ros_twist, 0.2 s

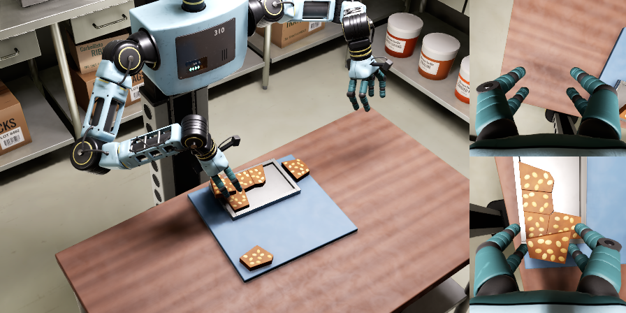R 393 -121 86, 5 37 -93, 99 -14 0, 80, tips 19 -49 131, 19 48 131, -19 41 132, -19 -41 132. L 446 341 200, 35 9 -93, 26 -97 0, 66, tips 19 41 131, 19 -41 131, -19 -40 131, -19 40 131. Base. Camera 1332 -731 1236, -60 41 -69, 56 83 1

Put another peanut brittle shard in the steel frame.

right_twist: {linear: {x: 0.004, y: 0.240, z: 0.006}, angular: {x: -0.02, y: 0.01, z: -0.19}}
right_gripper: {position: 0.081}
right_thumb: {thumb_x: 0.000, thumb_y: 0.000, thumb_z: 0.000}
right_index: {index_x: 0.000, index_y: 0.000, index_z: 0.000}
right_middle: {middle_x: 0.000, middle_y: 0.000, middle_z: 0.000}
right_ring: {ring_x: 0.000, ring_y: 0.000, ring_z: 0.000}
left_twist: {linear: {x: 0.001, y: 0.002, z: -0.001}, angular: {x: 0.00, y: 0.00, z: 0.00}}
left_gripper: {position: 0.066}
left_thumb: {thumb_x: 0.000, thumb_y: 0.000, thumb_z: 0.000}
left_index: {index_x: 0.000, index_y: 0.000, index_z: 0.000}
left_middle: {middle_x: 0.000, middle_y: 0.000, middle_z: 0.000}
left_ring: {ring_x: 0.000, ring_y: 0.000, ring_z: 0.000}
cmd_vel: {linear: {x: 0.000, y: 0.000}, angular: {z: 0.00}}
